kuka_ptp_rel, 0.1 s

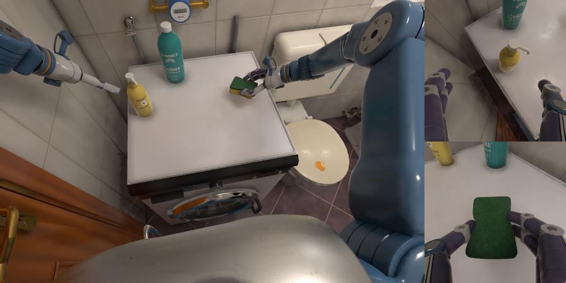R joints 113 25 74 64 -49 -41, 686 -253 927, 43 67 -61, 84 -54 0, 46, tips 0 -36 146, 12 26 146, -12 28 147. L joints 150 14 103 23 -21 24, 643 232 1079, 47 -26 -84, -57 -82 -7, 126, tips 0 75 145, 12 -74 147, -12 -74 147. Torso joints 762. Camera 144 -13 1507, 48 -10 -87, -19 -98 0

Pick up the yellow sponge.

R: PTP_REL {A1 0.26, A2 0.22, A3 0.23, A4 -0.27, A5 0.05, A6 0.00}
R: GRIP(30.3)
L: PTP_REL {A1 0.06, A2 0.14, A3 0.08, A4 -0.12, A5 0.04, A6 0.01}
